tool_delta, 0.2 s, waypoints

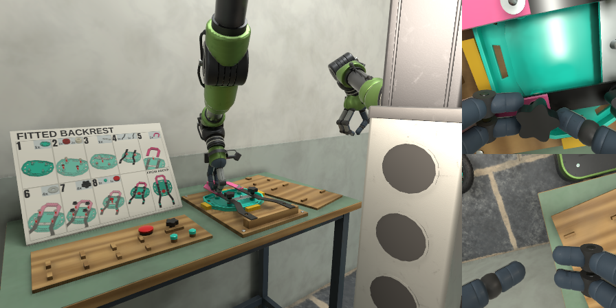R 428 132 1023, 0 100 0, -90 0 -44, 23, tips 0 -20 129, 12 20 131, -12 20 131. L -46 311 942, 0 100 1, 30 1 -95, 25, tips 0 22 129, 12 -21 130, -12 -20 130. Base. Camera 355, 0 19 98, 100 0 0

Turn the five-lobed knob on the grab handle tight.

R501500500500500500499t500501500i500499500m500499500 L499499499499500625486t500492497i500507497m500507496 B500500500
